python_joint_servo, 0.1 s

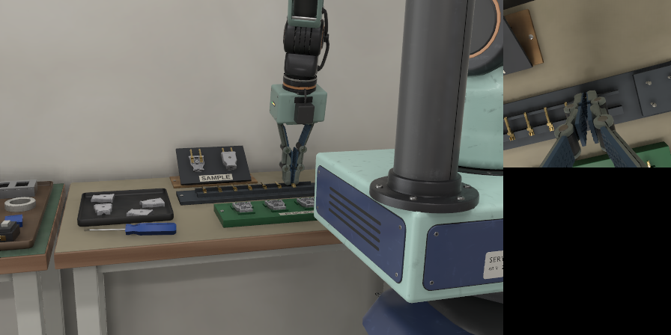R joints -24 41 -23 110 36 23 -24, 551 40 887, 21 -1 -98, -1 -100 0, 3. Torso joints 409. Base. Camera -486 393 1179, 94 -24 -25, -25 -97 1
arm.servo_j([-0.412, 0.724, -0.404, 1.913, 0.621, 0.404, -0.422])
arm.gripper.move(0.003)
torso.move(0.409)
base.move(0.000, 0.000, 0.000)

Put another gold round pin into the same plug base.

arm.servo_j([-0.417, 0.717, -0.410, 1.914, 0.617, 0.411, -0.418])
arm.gripper.move(0.000)
